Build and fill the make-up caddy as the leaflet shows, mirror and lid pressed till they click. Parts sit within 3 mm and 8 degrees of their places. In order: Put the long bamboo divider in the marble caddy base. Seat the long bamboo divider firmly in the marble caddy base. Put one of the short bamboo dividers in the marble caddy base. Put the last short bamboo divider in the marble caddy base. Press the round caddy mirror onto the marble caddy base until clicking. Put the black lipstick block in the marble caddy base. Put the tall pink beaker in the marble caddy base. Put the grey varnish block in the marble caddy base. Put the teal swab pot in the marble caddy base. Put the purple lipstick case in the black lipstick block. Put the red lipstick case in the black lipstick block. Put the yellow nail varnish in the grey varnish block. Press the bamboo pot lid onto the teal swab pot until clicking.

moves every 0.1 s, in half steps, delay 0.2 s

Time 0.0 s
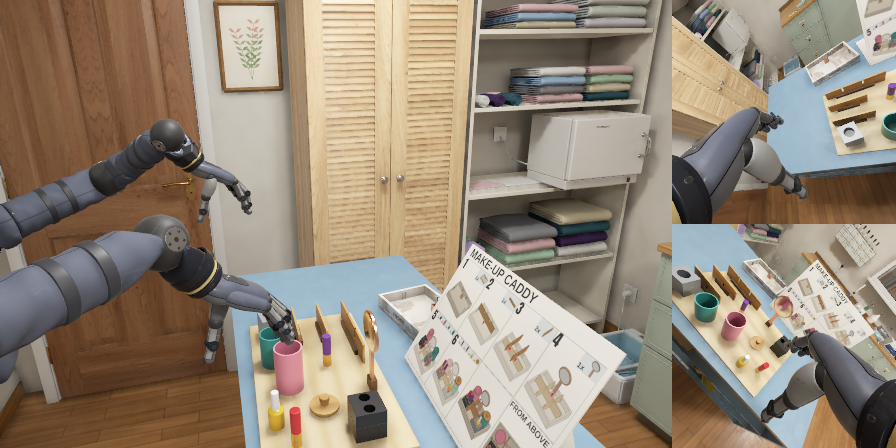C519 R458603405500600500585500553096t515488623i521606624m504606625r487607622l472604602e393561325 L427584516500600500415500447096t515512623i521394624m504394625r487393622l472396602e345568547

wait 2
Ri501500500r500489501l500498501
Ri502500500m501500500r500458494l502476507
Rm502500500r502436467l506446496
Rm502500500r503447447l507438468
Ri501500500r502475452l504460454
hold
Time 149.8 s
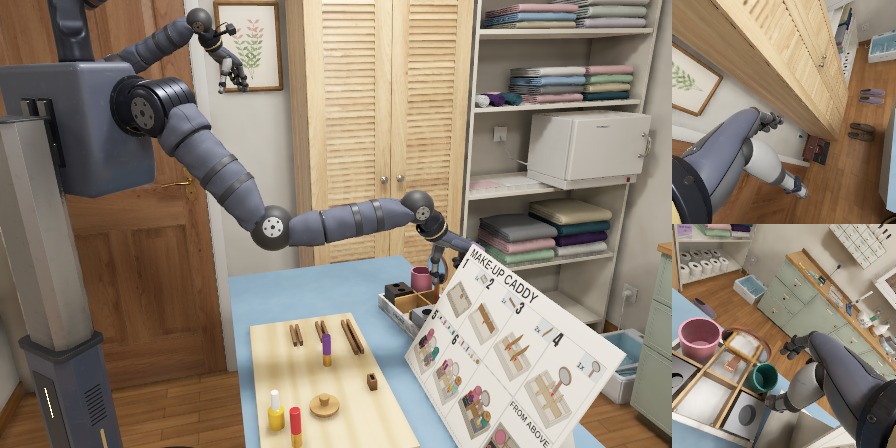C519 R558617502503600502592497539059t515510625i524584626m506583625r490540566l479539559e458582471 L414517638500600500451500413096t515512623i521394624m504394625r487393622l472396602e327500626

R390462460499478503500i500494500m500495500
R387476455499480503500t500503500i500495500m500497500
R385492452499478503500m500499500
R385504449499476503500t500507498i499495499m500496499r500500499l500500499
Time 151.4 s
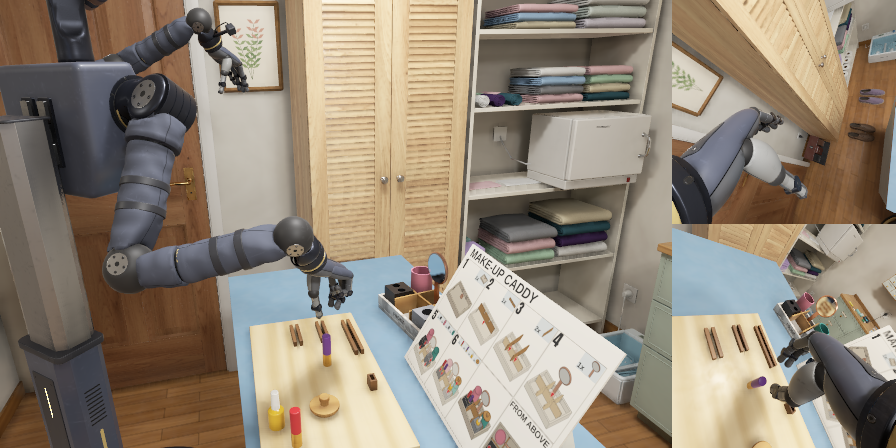C519 R487626468500600500562500579035t515522625i524572626m506572625r490540566l478539560e397589448 L414517638500600500451500413096t515512623i521394624m504394625r487393622l472396602e327500626

R497522499
hold
R500500500
hold
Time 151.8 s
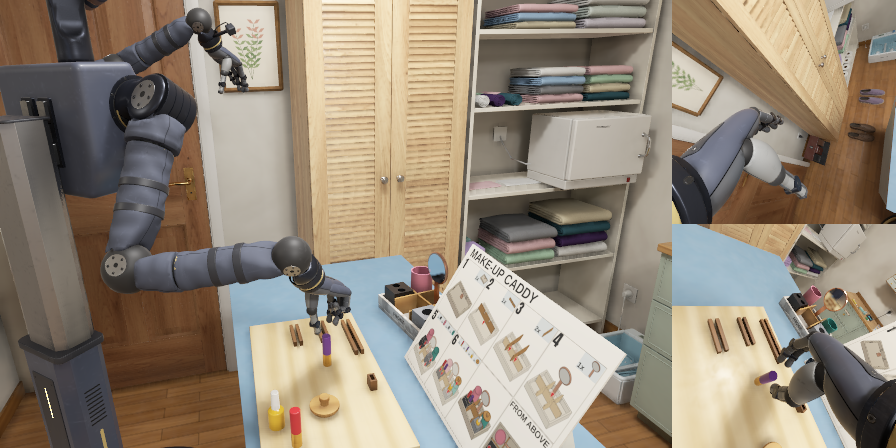C519 R486633468500600500562500579035t515522625i524572626m506572625r490540566l478539560e396590449 L414517638500600500451500413096t515512623i521394624m504394625r487393622l472396602e327500626

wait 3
R500512500
R500526500
R500534500
R500534500t500505500i500495500m500496500
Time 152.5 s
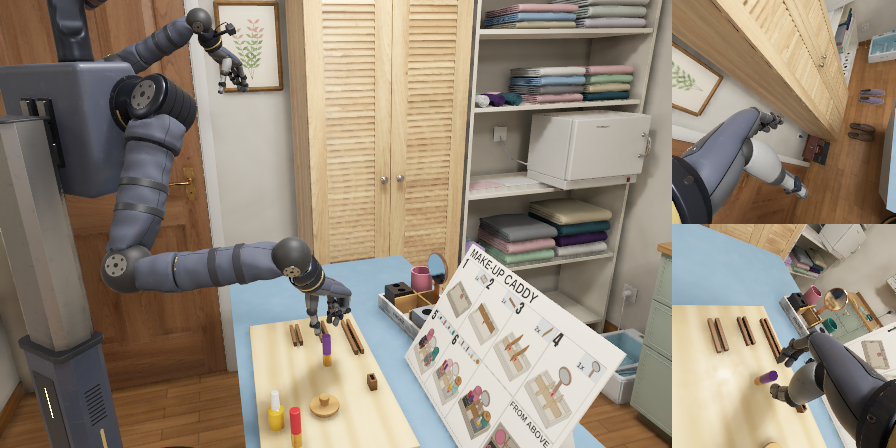C519 R486634468500600500561500579035t515522625i524572626m506572625r490540566l478539560e396590450 L414517638500600500451500413096t515512623i521394624m504394625r487393622l472396602e327500626

R500530500t500513500i500487500m500488500
R500522500t500513500i500487500m500488500
R498512501t500508500i500493500m500489500
R498504501i500495500
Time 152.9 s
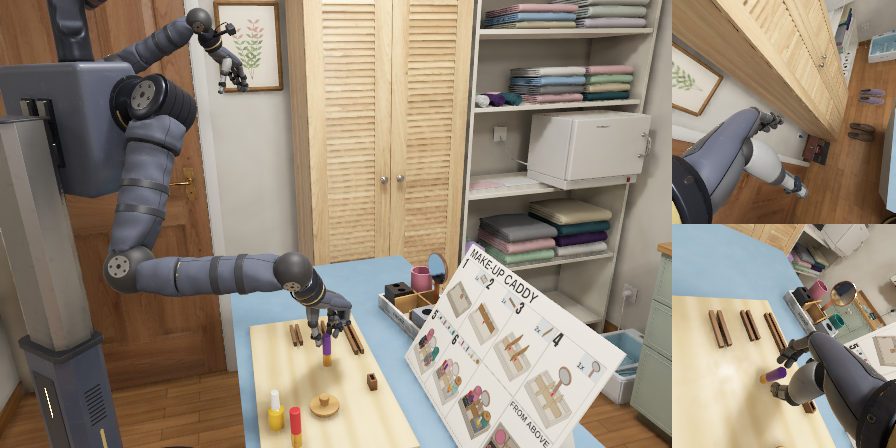C519 R487641468500600500562500579020t515529625i524564626m506565625r490540566l478539560e396591452 L414517638500600500451500413096t515512623i521394624m504394625r487393622l472396602e327500626

Rt500507497i499495498m500498498r500500499l501500499
R500502500t501515495i499492497m500496497r500500497l501500497
Rt502520492i498491496m499494496
Rm499493497r500500497
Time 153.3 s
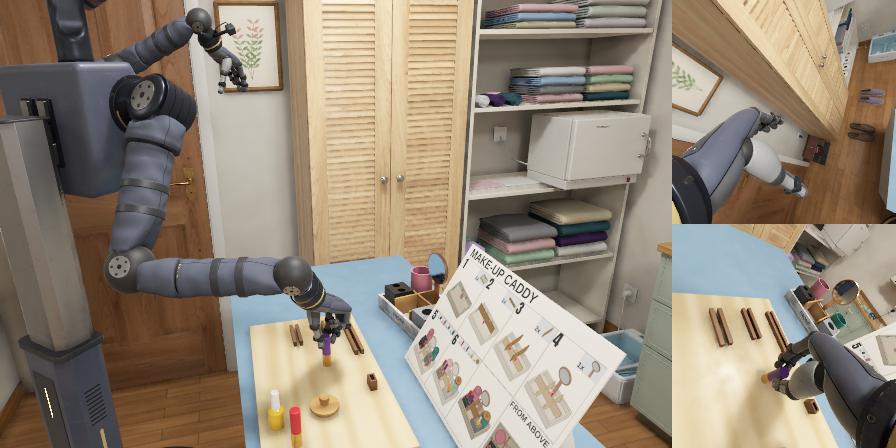C519 R486642468500600500562500579012t515532625i524559626m506560625r490540566l479539559e396591452 L414517638500600500451500413096t515512623i521394624m504394625r487393622l472396602e327500626

Ri498490497m499492497r500500497l501500497
Rt502518494
R500496500r500500497
R500484500i498489496r500500497l500500498
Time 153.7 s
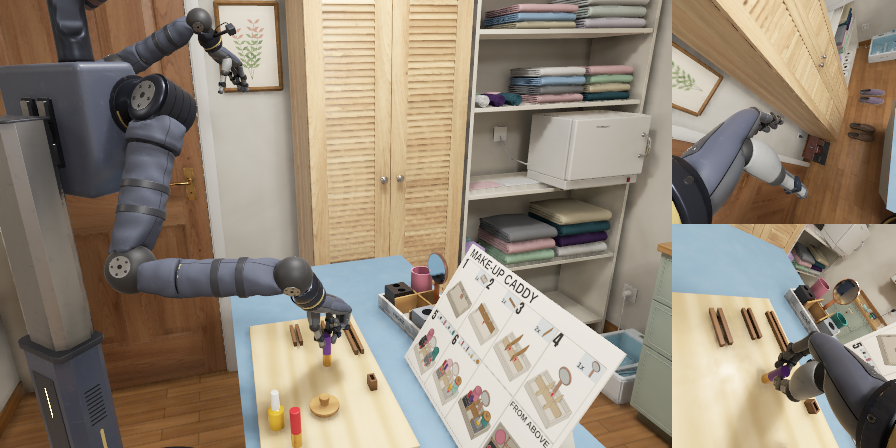C519 R486642468500600500562500579010t515535624i524560626m506560625r490540563l479539556e396591452 L414517638500600500451500413096t515512623i521394624m504394625r487393622l472396602e327500626

R500470500
R500466500m500491496r500501497l500501498
R500468500e499498498
R499480498
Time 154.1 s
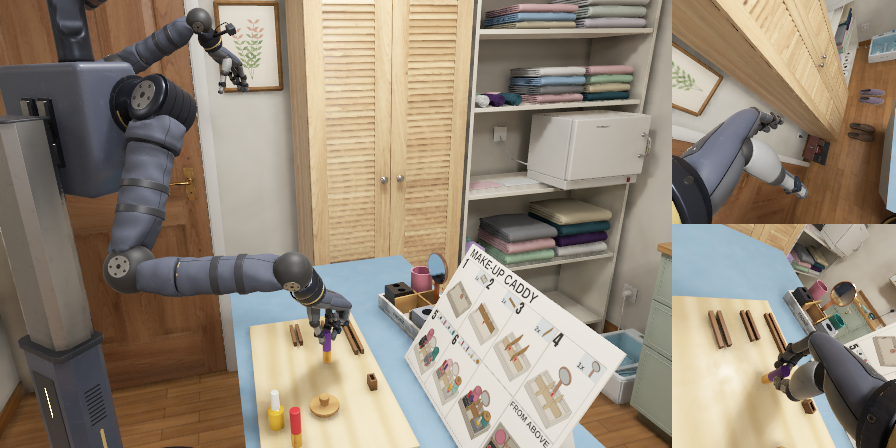C519 R486638468500600500562500579010t515535624i525559626m505560625r491540559l479539553e396590450 L414517638500600500451500413096t515512623i521394624m504394625r487393622l472396602e327500626

R500494500r499501499l500501499
hold
hold
Rt503517494r500501499l500501499
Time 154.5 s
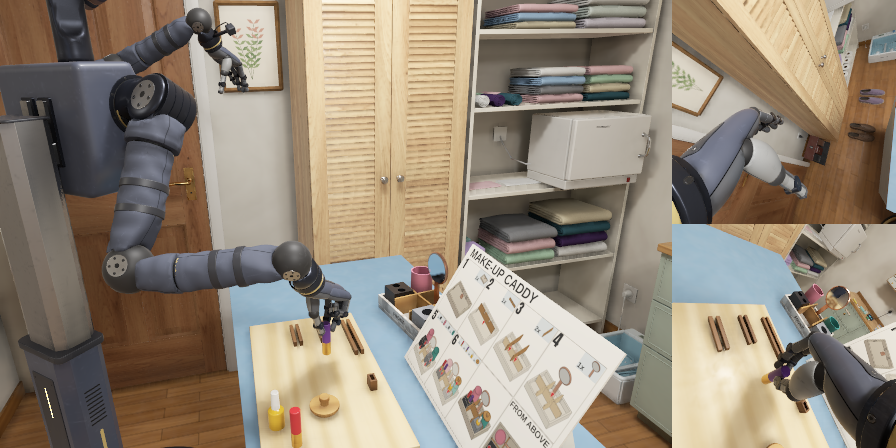C519 R486635468500600500562500579010t515535624i525559626m505560625r490541557l479541552e396590451 L414517638500600500451500413096t515512623i521394624m504394625r487393622l472396602e327500626

hold
R501498502
R506486510499496498500
R516476521498492497500
R537482548499482494500
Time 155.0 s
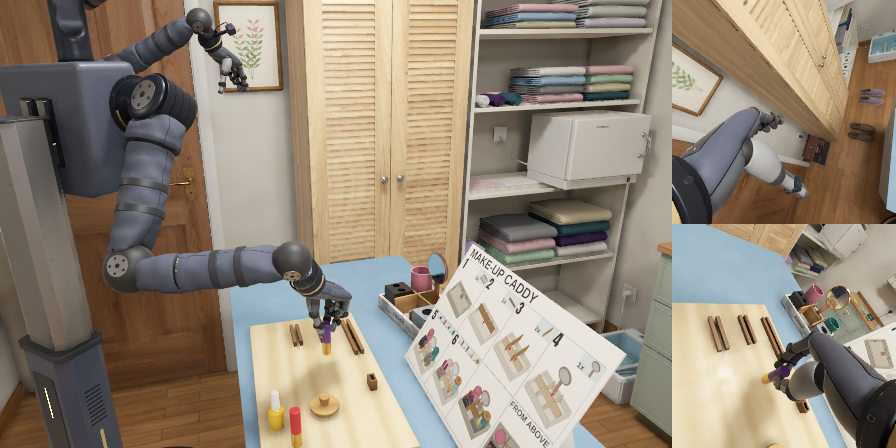C519 R487634468500600500561500579010t515535624i525559626m505560625r490542556l478542551e397590450 L414517638500600500451500413096t515512623i521394624m504394625r487393622l472396602e327500626

R557492573498474489500
R572490589498472489500
R578482598496474490500
R580474601496476490500
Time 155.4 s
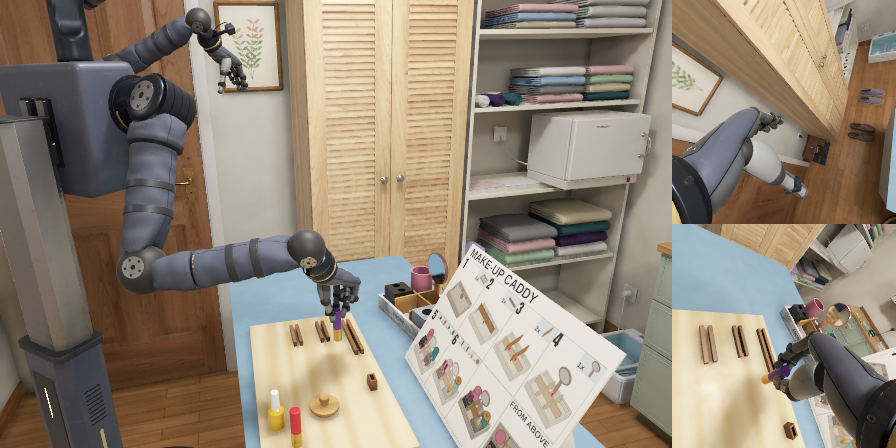C519 R496631480506600499549498587010t515535624i525559626m505560625r490542556l478542551e409592452 L414517637500600500451500413096t515512623i521394624m504394625r487393622l472396602e327500626

R579470599498476489500
R579468599499476491500
R576468599499478491500
R574468595499480491500e592484553
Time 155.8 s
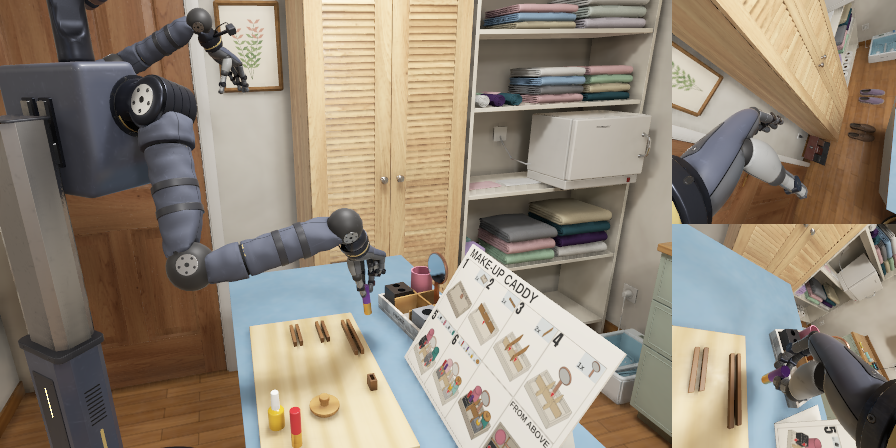C519 R514626502513599499531497595010t515535624i525559626m505560625r490542556l478542551e432591459 L414517638500600500451500413096t515512623i521394624m504394625r487393622l472396602e327500626

R569474587499482491500e583482557
R553492566499486494500
R535510544500490496500
R518526524
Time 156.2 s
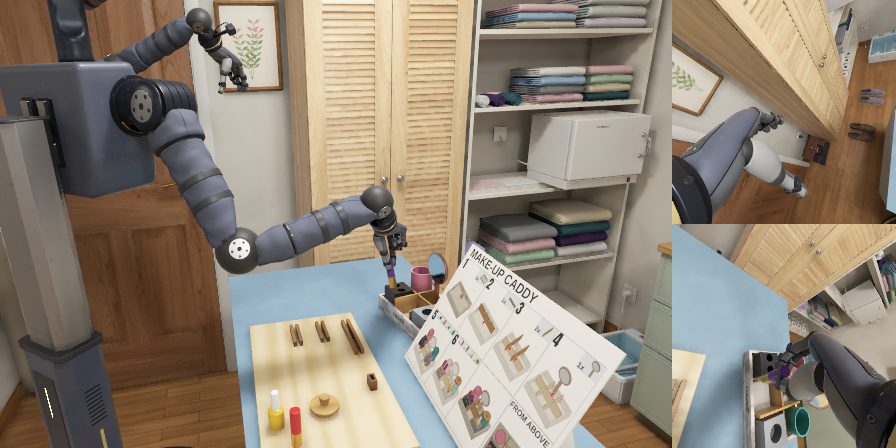C519 R528620520518598499518497598010t515535624i525559626m505560625r490542556l478542551e447588468 L414517638500600500451500413096t515512623i521394624m504394625r487393622l472396602e327500626

R505532508
R499522503i497489496r500501499
hold
hold
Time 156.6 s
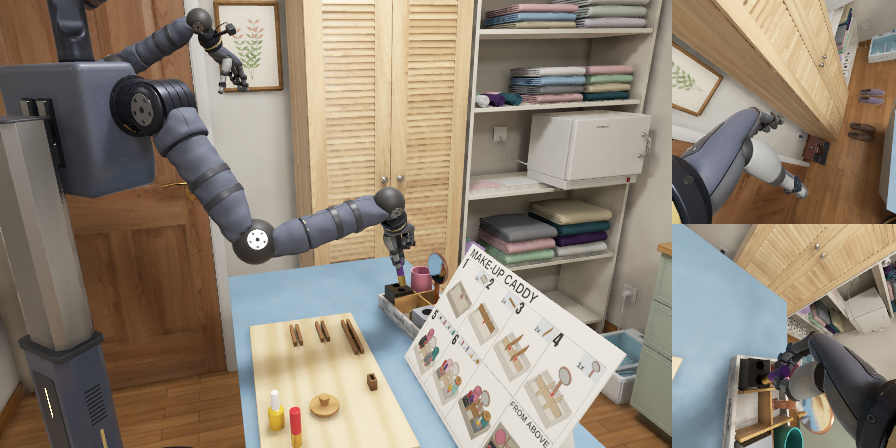C519 R533625527519598500514498599010t515535624i525559626m505560625r490542556l478542551e452587473 L414517638500600500451500413096t515512623i521394624m504394625r487393622l472396602e327500626

hold
hold
R499500498
hold
hold
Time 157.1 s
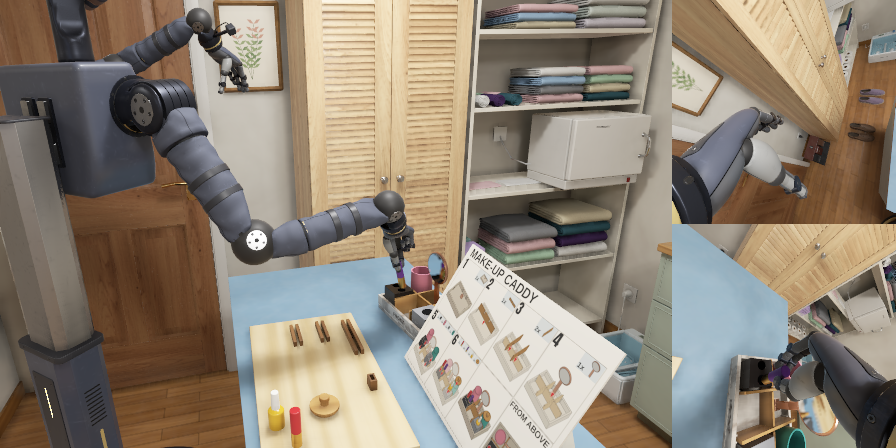C519 R533626527520598500514497599010t515535624i524559626m505560625r490543556l478542551e451587473 L414517638500600500451500413096t515512623i521394624m504394625r487393622l472396602e327500626

hold
R499504498
R499508498
R499508498
R498506501
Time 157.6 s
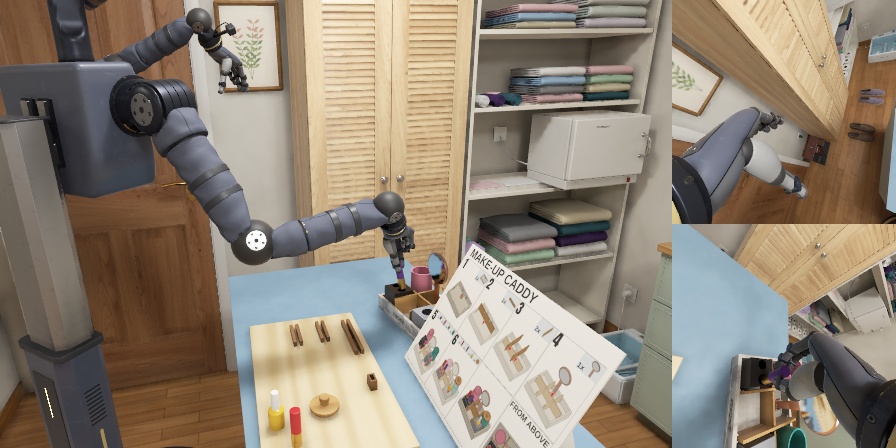C519 R533627526520598500514497599010t515535624i524559626m505560625r490543556l478542551e451587473 L414517638500600500451500413096t515512623i521394624m504394625r487393622l472396602e327500626

R496504500
R496502500
R497502499501500502500
R502502499501500506500
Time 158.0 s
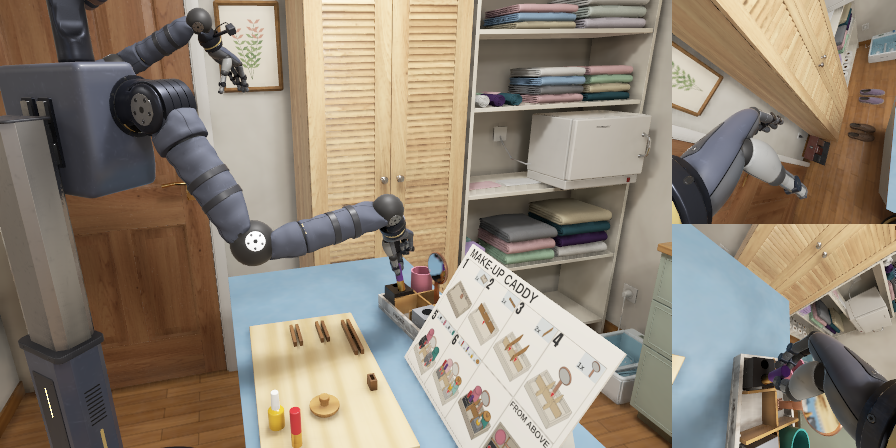C519 R532628527520598500514497599010t515535624i524559626m505560625r490543556l478542551e450588473 L414517638500600500451500413096t515512623i521394624m504394625r487393622l472396602e327500626

R511504498503500517500
R518508498504500526500
R519514497503500524500
R515518498502500518500
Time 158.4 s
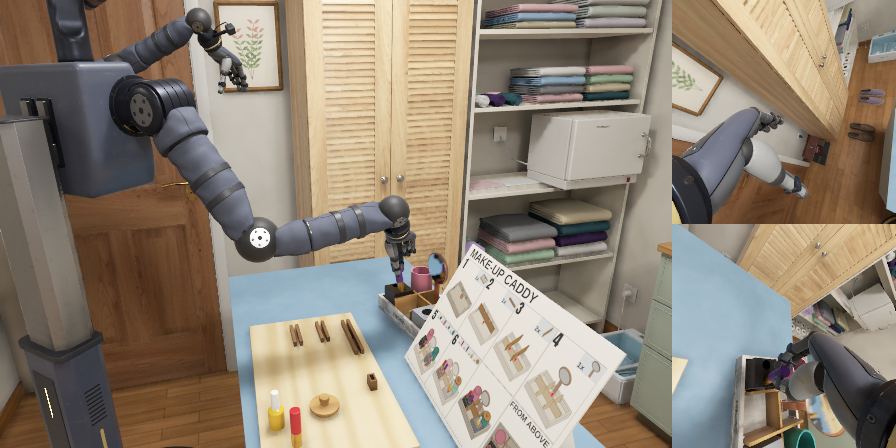C519 R533629526511599502514497599010t515535624i524559626m505560625r490543556l478542551e453586474 L414517638500600500451500413096t515512623i521394624m504394625r487393622l472396602e327500626

R506520499
R502518499
R497512499500500500500
hold
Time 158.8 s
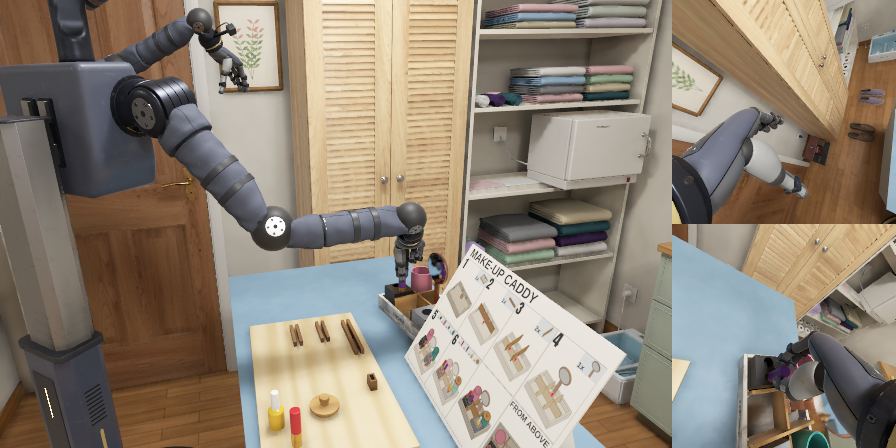C519 R536633526500600503514497599010t515535624i524559626m505560625r490543556l478542551e460582478 L414517638500600500451500413096t515512623i521394624m504394625r487393622l472396602e327500626

hold
R500502500
Ri497488495
hold
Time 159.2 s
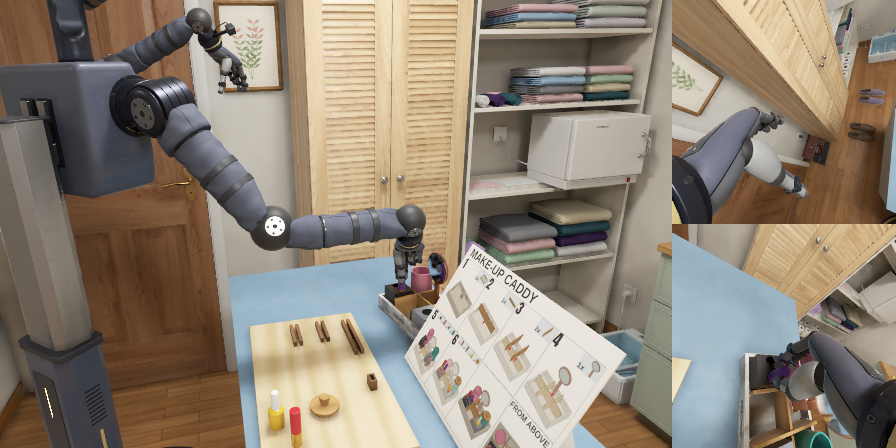C519 R535634526500600503514497599010t515535624i524559626m505560625r490543556l478542551e460582479 L414517638500600500451500413096t515512623i521394624m504394625r487393622l472396602e327500626

Rt502513496i498491497m500494497
R500500500t501504499i500497499m500498499
Rt500499500i501501500m500501500
Rt500498500i500502500m500502500
Rt500497500i500503500m500503500
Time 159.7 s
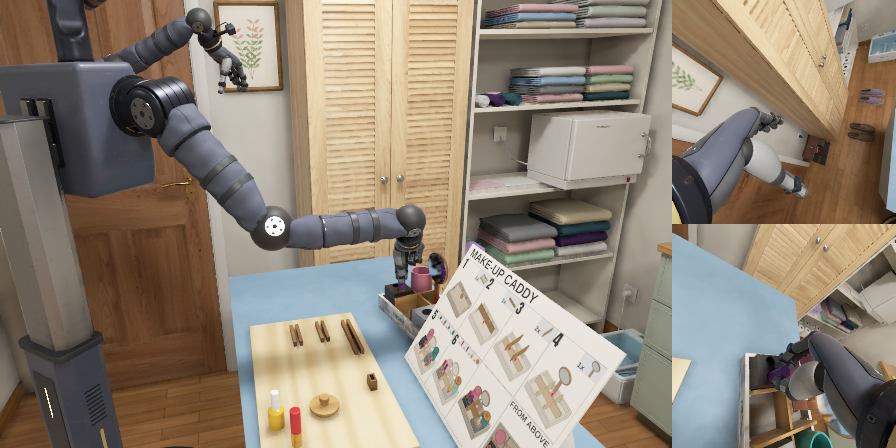C519 R535634526500600503514497599011t515534624i524559626m505560625r490543556l478542551e460582479 L414517638500600500451500413096t515512623i521394624m504394625r487393622l472396602e327500626

Rt500496500i500504500m500504500
Rt500491500i500510500m500510500r500498504l500498504
Rt500493500m501507500r500499503l500499503
Ri499506500r500498507l501498506
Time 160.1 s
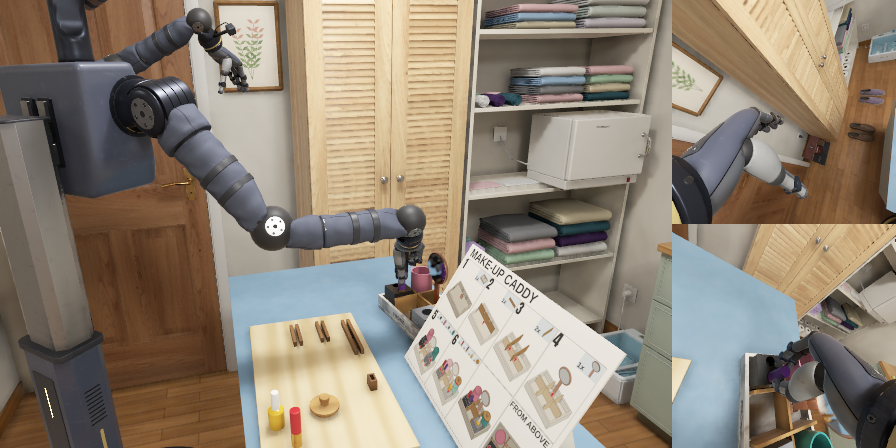C519 R535634526500600503514497599017t515531624i524562626m505563625r490543556l478542551e460582479 L414517638500600500451500413096t515512623i521394624m504394625r487393622l472396602e327500626

Rt500498500r500499504
Rl500500503
Rr500500502l500500502
Rr500500502l500500502
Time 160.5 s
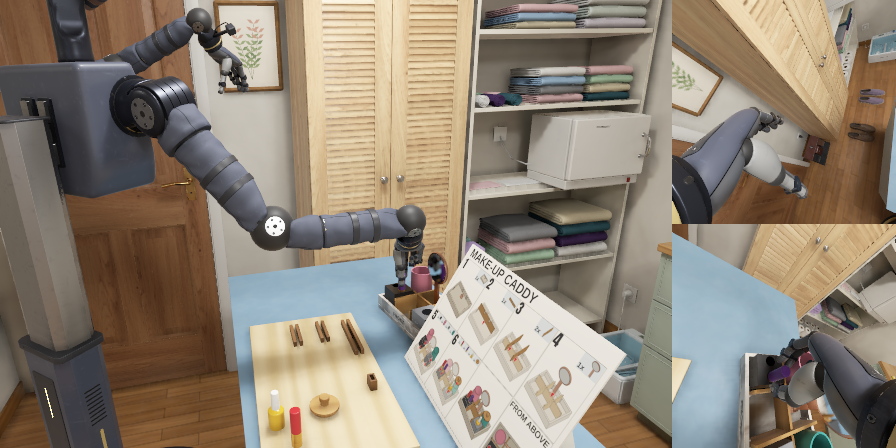C519 R535634526500600503514497599032t515524624i523571626m506570625r490541562l479539557e460582479 L414517638500600500451500413096t515512623i521394624m504394625r487393622l472396602e327500626

R500496500
R500480500r500500502
R497460495500502500500t500498500i500501500m500502500r500500502l500500501
R486450474499504498500
R471452447498504497500e463516452
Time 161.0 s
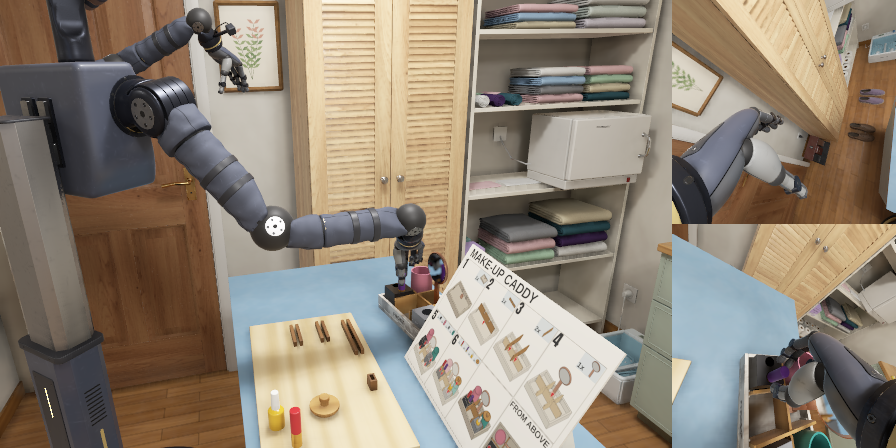C519 R535631526500600503514497599032t515523624i523571626m506570625r490541565l479539559e460581477 L414517638500600500451500413096t515512623i521394624m504394625r487393622l472396602e327500626

R455472417497506492500e440524438
R444494396496510490500e419526428
R439502387496510490500e412520428
R439504385495510492500e410516436
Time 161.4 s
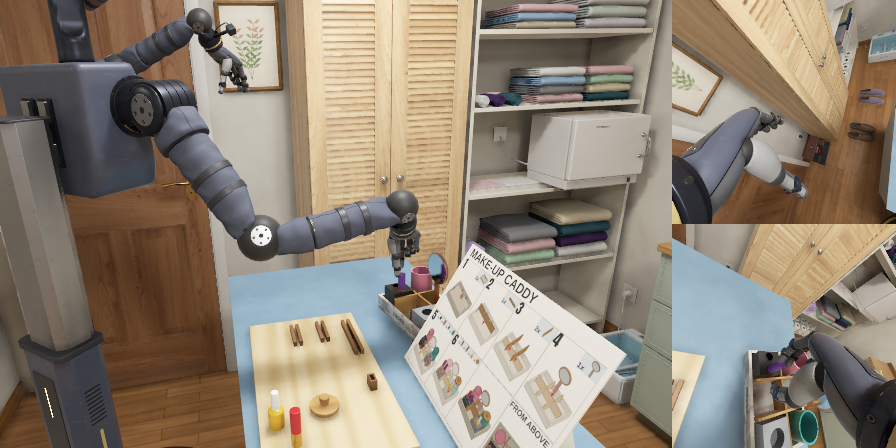C519 R530623515504600502518498598035t515522624i523572626m506572625r490541566l478539560e453585468 L414517638500600500451500413096t515512623i521394624m504394625r487393622l472396602e327500625

R439506387495510492500
R439508387496510493500
R439508387496508493500
R437508388497506495500
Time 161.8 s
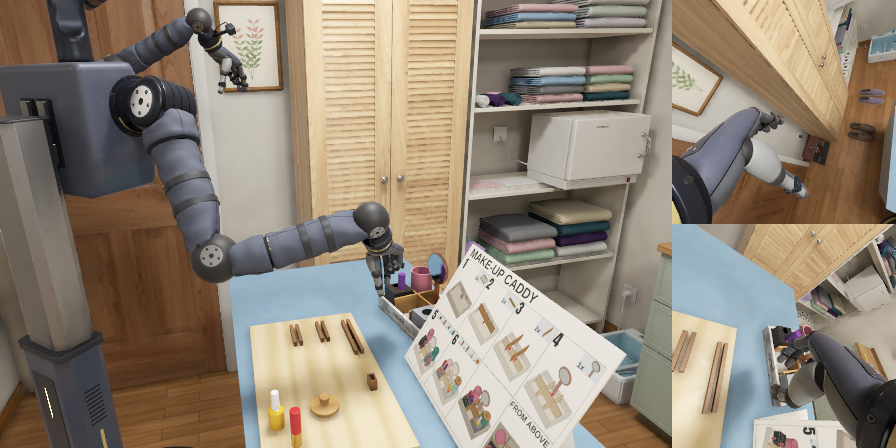C519 R518624491512599498525499597035t515522624i523572626m506572625r490541566l478539560e433588454 L414517637500600500451500413096t515512623i521394624m504394625r487393622l472396602e327500626

R437508388497506495500
R437508388497506495500e426490476
R438508390497506495500
R436508391498506497500
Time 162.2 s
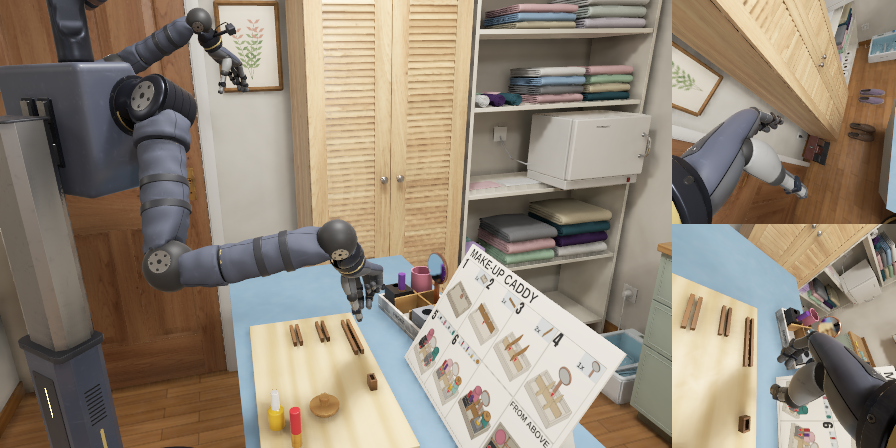C519 R504625466516599495531499595035t515522624i523572626m506572625r490541566l478539560e415587444 L414517638500600500451500413096t515512623i521394624m504394625r487393622l472396602e327500626

R436508391498504497500
R435508389497504495500e449480482
R437508388497506495500e457482487
R437508393498506497500e464478485
